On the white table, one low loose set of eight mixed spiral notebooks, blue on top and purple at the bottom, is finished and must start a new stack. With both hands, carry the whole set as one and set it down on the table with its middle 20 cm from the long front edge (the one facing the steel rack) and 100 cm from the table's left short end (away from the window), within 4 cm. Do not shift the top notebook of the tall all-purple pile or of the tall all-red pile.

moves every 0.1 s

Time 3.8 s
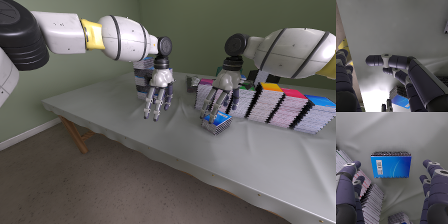C532 R577588393500600500419500441202t529383735i529616735m471616735r471384735e651522304 L493590409501600497540502592075t529452672i529351718m471351718r471479716e407497331

Lt500500494r500493494
Lr500496495
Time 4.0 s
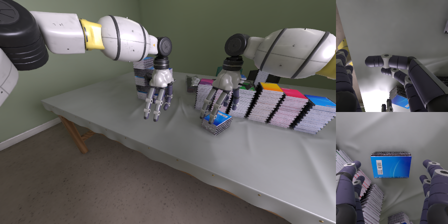C532 R577588393500600500419500441202t529383735i529616735m471616735r471384735e651522304 L493590409501600498540502592076t529452669i529351718m471351718r471475712e406497331

Rt500501500i500499500m500499500r500501500 Lr500498498
R500504500t500512500i500488500m500488500r500512500 L500500500500499500500t500501499r500499498
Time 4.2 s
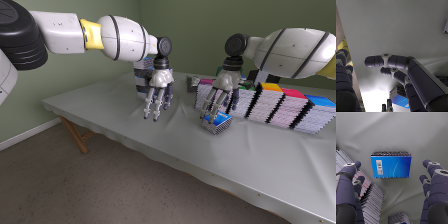C532 R577588393500600500419500441202t529385735i529615735m471615735r471385735e651522304 L493590409501600498540502592075t529452668i529351718m471351718r471474711e406497331

R500510501 L500500500500497500500t500502501r500499498
R500518501t500510499i500489499m500489499r500511499e503507501 L501500500500494500500t500503502
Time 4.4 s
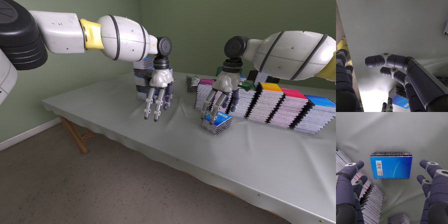C532 R577591394500600500419500441184t529395735i529605735m471605735r471395735e651524304 L493590409501600498537502593077t529454668i529351718m471351718r471473709e406497330

R500526501t500506499i500490499m500490499r500510499e504508501 L500500500500490500500r500499498
R500530501t500505500i500489500m500489500r500511500e505511501 L500500500499486500500t500503502r500499498
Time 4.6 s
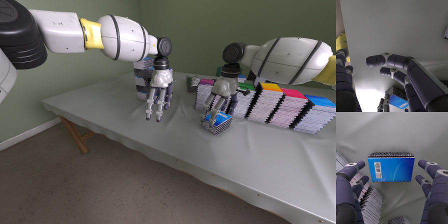C532 R577598394500600500419500441173t529399734i529598734m471598734r471402734e652526304 L493590409501600498528502596079t529455670i529351718m471351718r471473708e406496330

R501530501t500506500i500488500m500488500r500512500e506513501 L500499500499484500500r500499498e501500500
R501527500t500508500i500494500m500495500r500506500e506512501 L500500501500483500500t500503502r500499498e497505503
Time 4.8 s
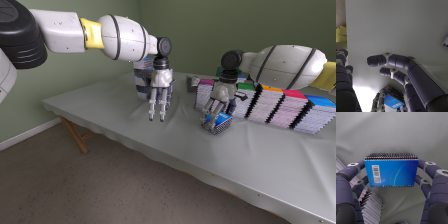C532 R577604394500600500419500441162t529403734i529591734m471591735r471409734e653528305 L493590409502600497515502599080t529457671i529351718m471351718r471472707e407496330

R500523499t500508500i500495500m500495500r500505500e505512501 L500500500500483500500r500499498
R500518499t500508500i500500501m500496500r500499500e505510500 L500500500500484500500r500499498
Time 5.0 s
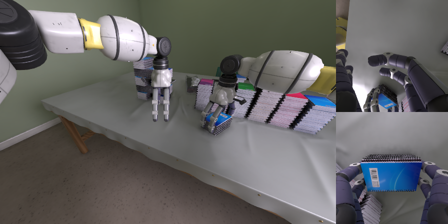C532 R577609394500600500419500441156t529408734i529590734m471590734r471408734e654531305 L493590410502600498501502600082t529459672i529351718m471351718r471471706e406496330

R500512500t500497501i500496501m500496501r500506501e502504500 L500500500499484500500t500501500r500499498
R499506500t500499501i500490501m500492501r500511501 L500500499499484500500t500500499r500499498
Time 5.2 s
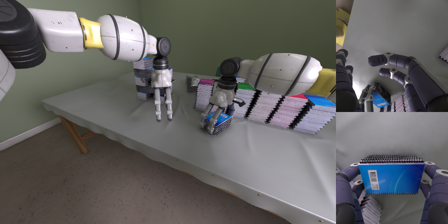C532 R577611394500600500419500441157t529407735i529589735m471589735r471408734e654532305 L493590409503600497488503599082t529459672i529351718m471351718r471471705e406495330

Rt500503502i500486501m500488502r500515502 L499500500500483501500t500500499r500499498e499501501
Rt500504501m500489501 L500499500500483501500t500500499r500499498e495506504
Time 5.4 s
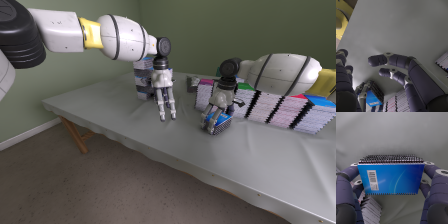C532 R577611394500600500419500442154t529407736i529587735m471587735r471408734e654532305 L493590409502600498474503597082t529459671i529351718m471351718r471470703e406496330

R500501500 L499500501499484500500t500500499r500499498
Ri500490501 L500501501499484500500r500499498
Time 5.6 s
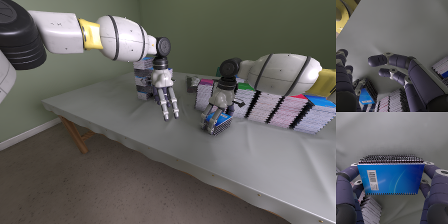C532 R577611394500600500419500442154t529407736i529587735m471587735r471408734e654532305 L492590410503600497462503592082t529459671i529351718m471351718r471470702e405496330

R501501500 L501500500500484500500t500500499r500499498
L501500499500483500500r500499498
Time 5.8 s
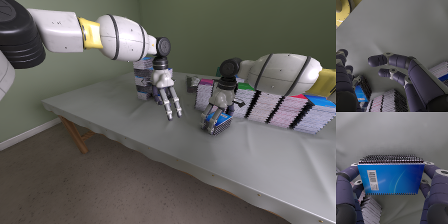C532 R577611394500600500419500442154t529407736i529587735m471587735r471408734e654532305 L493590410503600498450503587082t529459670i529351718m471351718r471469701e406496330

L499500500500483500500t500500499r500499498e498500500
R500501500500502500500 L499500500499483500500t500500499r500499498e495505503
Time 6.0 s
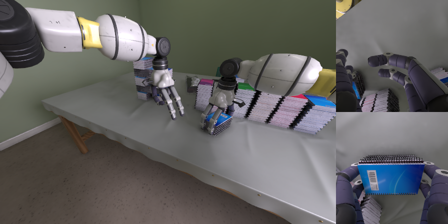C532 R577611394500600500419500442154t529407736i529587735m471587735r471408734e654532305 L493590410503600498439503579082t529459670i529351718m471351718r471469700e405495330

R500501500500506500500 L500500500499484500500r500499498
R501501500499513500500 L501500500499484500500t500500499r500499498
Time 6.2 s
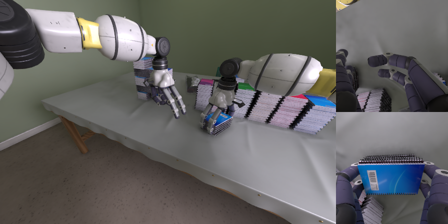C532 R577611394500600501415501447154t529407736i529587735m471587735r471408734e655532305 L493590410504600498429504570082t529459669i529351718m471351718r471468699e405496330

R501501500499522501500 L501500500500484500500r500499498
R500501501500527500500e499496499 L499500500500483500500t500500499e497500500
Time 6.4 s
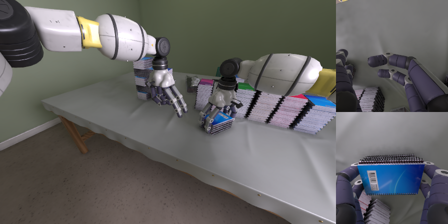C532 R577611394500600500407500463154t529407736i529587735m471587735r471408734e654532305 L493591410504600498420504560082t529459669i529351718m471351718r471468698e406495329

R501501500500528500500 L500499499499483500500t500500499r500499498e494507504
R500501500500528500500 L499500500499485500500
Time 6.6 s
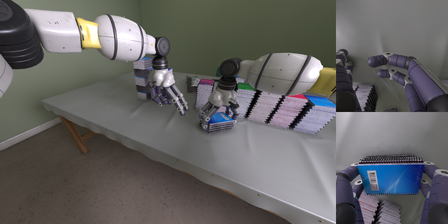C532 R577611394500600501401500484154t529407736i529587735m471587735r471408734e654530305 L493590409504600498413504549082t529459668i529351718m471351718r471467697e404496330

R501501500499528501500 L500501501499487500500t500500499r500500498
R500501500499528501500e498494499 L500500500500490500500r500500498
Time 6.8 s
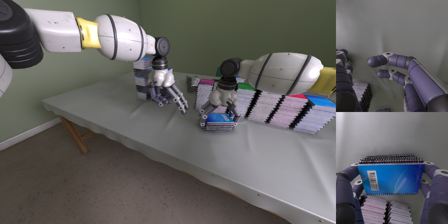C532 R577611394500600500400500505154t529407736i529587735m471587735r471408734e654530305 L493590410504600498408504540082t529459668i529351718m471351718r471467696e404495330

R500501500500527500500 L500500500500493500500t500500499
R500500500500523500500 Lt500500499r500499498
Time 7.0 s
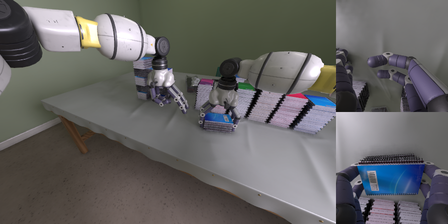C532 R577611394500600500403500525154t529407736i529586735m471587735r471408734e653528304 L493590409504600499407504535082t529459667i529351718m471351718r471467695e405495329

R501500500500515500500 Lr500499498
R501500501500507500500 L500500500500500500500t500500499r500499498
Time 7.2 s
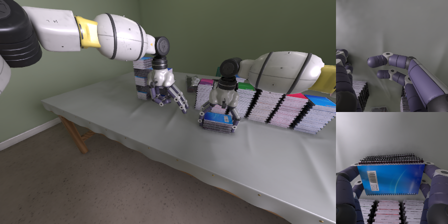C532 R577611394500600500406500535154t529407736i529586735m471587735r471408734e653527304 L493590409504600499407504536082t529459667i529351718m471351718r471466693e404495329

R500500500500502500500 Lr500499498
Lt500500499
Lt500500499r500500498
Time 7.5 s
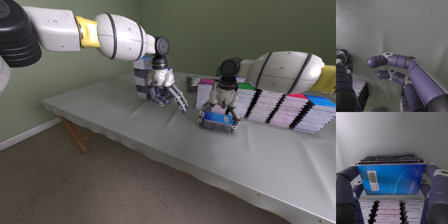C532 R577611394500600500406500535154t529407736i529586735m471587735r471408734e654527304 L492590409504600499407504535082t529459666i529351718m471351718r471466692e404495329

Rt500502501i500491501r500513502 Lr500500498
Rt500502500i500496500m500495500r500506501 Lt500500499
R500499500t500500499i500501500m500501500r500499500 Lr500499498
R500497500t500498500i500503500m500503500r500498500 Lt500500499
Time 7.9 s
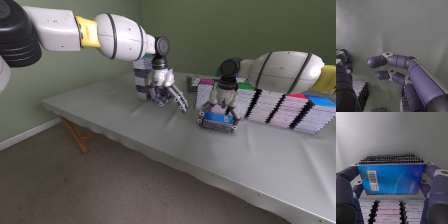C532 R577611394500600500406500535156t529406735i529588735m471588735r471407734e653527304 L492590409504600499407504535082t529459665i529351718m471351718r471465690e404495329

R500495500t500496500i500504500m500504500r500496500 Lt500500499r500499498
R500493500t500489500i500514500m500514500r500489500 Lr500500498
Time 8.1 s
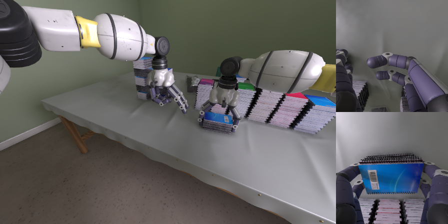C532 R577609394500600500406500535162t529403735i529590735m471591735r471405735e653527304 L492590409504600499407504535083t529459665i529351718m471351718r471465688e404495329

R500491500i500515500m500515500r500489500 Lt500500499
R500482500e497490498 Lr500500498
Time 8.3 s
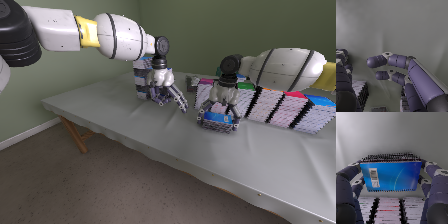C532 R577607394500600500406500535181t529395735i529602735m471603735r471396735e653526304 L492590409504600499407504535083t529459664i529351718m471351718r471465687e404495329

R499471500t500498499e495485497 Lt500500499r500500498
R499464500i500502499e494483497 L500500500t500500499
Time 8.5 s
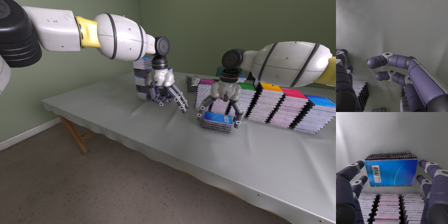C532 R577599394500600500406500535184t529395735i529604735m471604735r471395735e652523303 L492590409504600499407504535083t529459664i529351718m471351718r471465686e404495329

R500464500t500500499e493485498 Lr500500498
R500469500t500501500e493487499 Lt500500499r500500498
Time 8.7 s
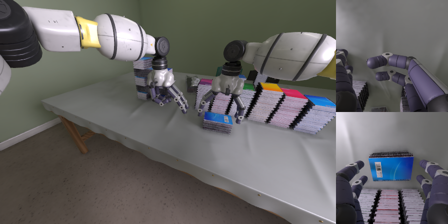C532 R577592394500600500406500535184t529395734i529605735m471604735r471395735e651520302 L493590410504600498407504535083t529459663i529351718m471351718r471465685e404495329

R500477500e494490499
R500487501 Lt500500499r500500498
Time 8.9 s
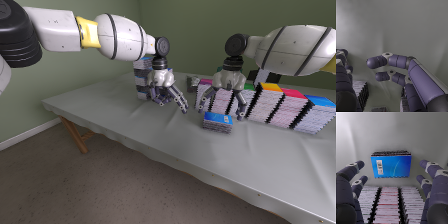C532 R577587394500600500406500535184t529395734i529605734m471604735r471395735e650517302 L493590410504600499407504535083t529459663i529351718m471351718r471465683e405495329

R500496500 Lr500499498
Lt500500499r500499498
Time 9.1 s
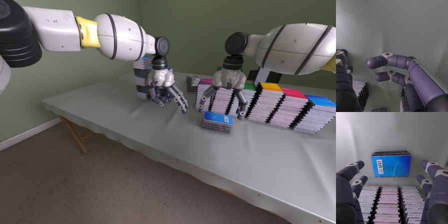C532 R577587394500600500406500535184t529395734i529605734m471604735r471395735e650517302 L492590409504600499407504535083t529459662i529351718m471351718r471464682e404495329

R500500500 Lr500500498
Rt500502500i500502500m500504500r500501500 Lt500500499r500500498
Rt500515503i500508498m500510497r500513503 Lr500500498
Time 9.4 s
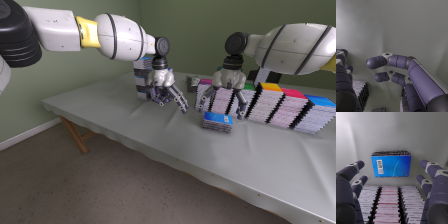C532 R577587394500600500406500535184t529396734i529605734m471606735r471395735e649517302 L493590410504600499407504535083t529460662i529351718m471351718r471464680e404495329

Rt500519505i500513496m500513496 Lt500500499r500500498
Rt500519504i500513496m500513496r500513503 Lr500500498
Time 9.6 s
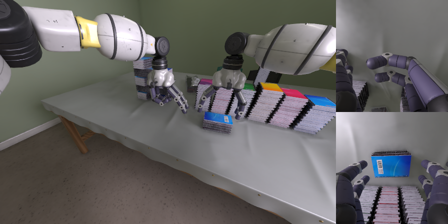C532 R577587394500600500406500535178t529409737i529612733m471613733r471404737e649517302 L493590410504600499407504535083t529460661i529351718m471351718r471464679e404495329

Rt500519503i500512495m500512495r500513502 Lt500500499r500500498
Rt500525500i500512495m500512495r500513502 Lr500500498
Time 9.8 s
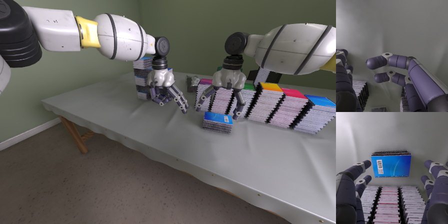C532 R577587394500600500406500535174t529420740i529620730m471621730r471411738e649517302 L493590410504600499407504535083t529460661i529351718m471351718r471464678e404495329

Rt500525498i500511495m500512494r500513501 Lt500500499r500500498
Rt500525497i500508497m500509496r500513501 Lr500500498
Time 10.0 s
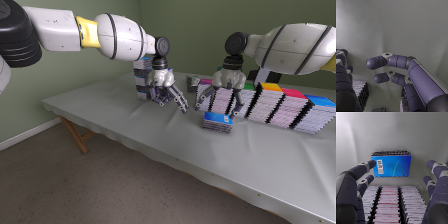C532 R577587394500600500406500535164t529438739i529628727m471629727r471420739e649517302 L493590410504600499407504535083t529460660i529351718m471351718r471464677e404495329

Rt500524496i500506498m500507497r500513501 Lt500500499r500500498
Rt500524494i500505498m500505498r500513500 Lr500500498
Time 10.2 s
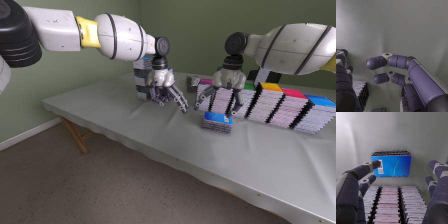C532 R577587394500600500406500535152t529454737i529632725m471633725r471428740e649517302 L493590410504600499407504535083t529460660i529351718m471351718r471464675e404495329

Rt500523493i500505499m500504499r500513500 Lt500500499r500500498
Rt500522491i500504498m500504498r500513499 Lr500500498
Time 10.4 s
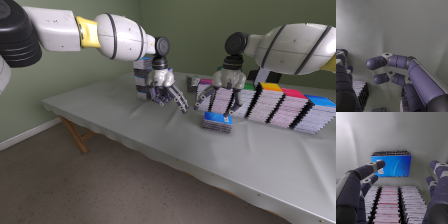C532 R577587394500600500406500535139t529470732i529635724m471637723r471436739e649517302 L493590410504600499407504535083t529460659i529351718m471351718r471464674e404495329

Rt500521490i500504498m500504498r500513499 Lt500500499r500500498
Rt500521489i500505498m500504498r500513499 Lt500500497r500500496
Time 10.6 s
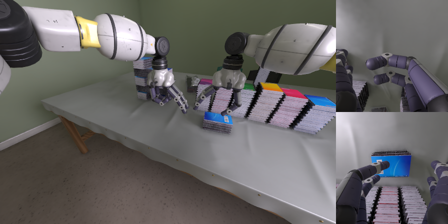C532 R577587394500600500406500535127t529485726i529637723m471639722r471444739e649517302 L493590410504600499407504535083t529460659i529351718m471351718r471464673e404495329

R504500498t500520488i500503499r500513499 L504500501t500500496r500500496
R511500496t500519487i500503499m500503499r500512498 L510500504t500500496r500500496
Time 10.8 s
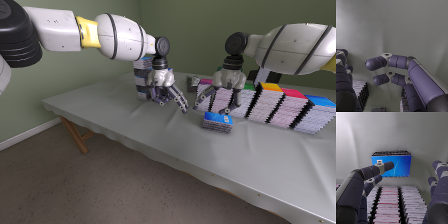C532 R578587393500600500406500535117t529498718i529641722m471641721r471452738e650517302 L493590410504600499407505535083t529460657i529351718m471351718r471464670e405495329

R525500492500500501500t500518485i500504498m500503499r500512498 L521502509t500500496r500500496
R538501486t500517484m500503498r500512497e532504479 L533505515t500500497r500500496
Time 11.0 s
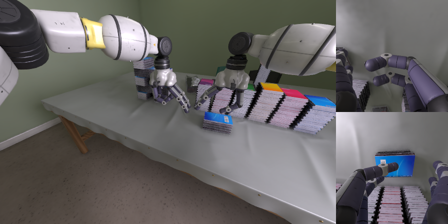C532 R582587392500600500406500535106t529511708i529643721m471643721r471460737e654518299 L498590412505600498407505535083t529460654i529351718m471351718r471464668e410497331

R547502483t500514487i500504498m500504498r500512497e537504474 L537511516t500500498r500500496
R548502483500500502500t500511491i500503498r500512496e537506473 L532515514r500500496
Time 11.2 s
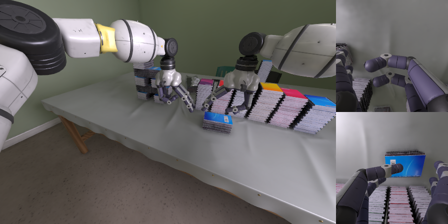C532 R592587388500600501406499535098t529521698i529645720m471645719r471467735e662519293 L505592415504600498407505535083t529460652i529351718m471351718r471464665e419502333

R548501482t500510494i500503498r500512496e535507472 L522516511r500501497
R548502482t500509496i500503499m500502499r500512496e533509471 L513513506r500501496
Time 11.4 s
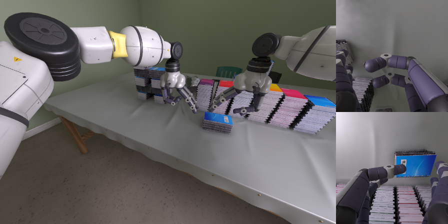C532 R603588384498600501406498535094t529528694i529647719m471647718r471475732e670520287 L510596418504600497407505535083t529460652i529351718m471351718r471464663e425506335

R548504482499501501500t500509496r500511496e531510472 L506508503r500501496
R547505482t500509495i500501500r500511496e529511472 Lr500501496
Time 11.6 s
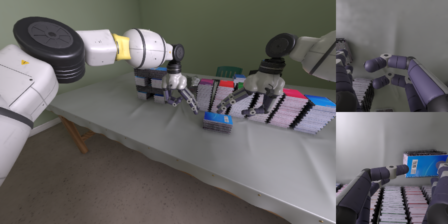C532 R614589380497600502406497535090t529534692i529649718m471649718r471482730e678523280 L512598418504600498407504535083t529460652i529351718m471351718r471465660e427507335

R547508483500500500500t500509493r500511495e527513473 Lr500501496
R546512483500500500500t500509493r500511495e525513473
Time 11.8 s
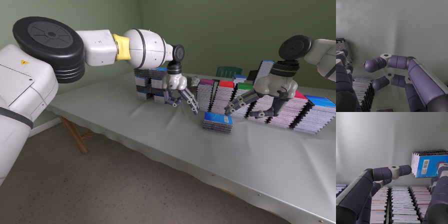C532 R624590376496600502406496535084t529540687i529649718m471649718r471489727e685526273 L512598418504600499407504535083t529460652i529351718m471351718r471465657e427507335

R542515485t500508493r500511495e521511475
R535516487r500511494
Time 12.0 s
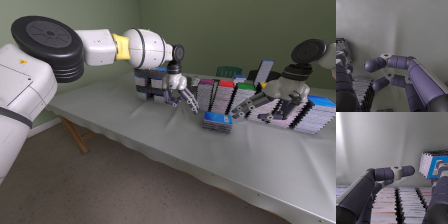C532 R633593373495600502406495535078t529545683i529649718m471649718r471496724e690529267 L512598418504600499407505535083t529460652i529351718m471351718r471465656e426506335

R526514490t500502498r500510494
R516510494r500510494
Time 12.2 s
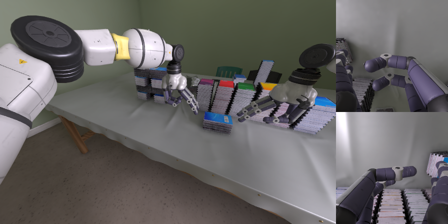C532 R640597370495600502407495535076t529547681i529649718m471649718r471502720e693531263 L512598418504600499407505535083t529460652i529351718m471351718r471465656e426506335

R507505498r500510494
R502502500t500500498r500510493
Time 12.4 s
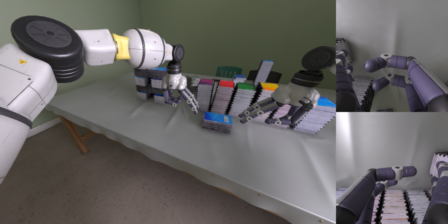C532 R642598369495600502406495535076t529547681i529649718m471649718r471508717e694532262 L512598418504600499407504535083t529460652i529351718m471351718r471465656e426506335

Rt500501493r500509493
Rt500500490r500509493
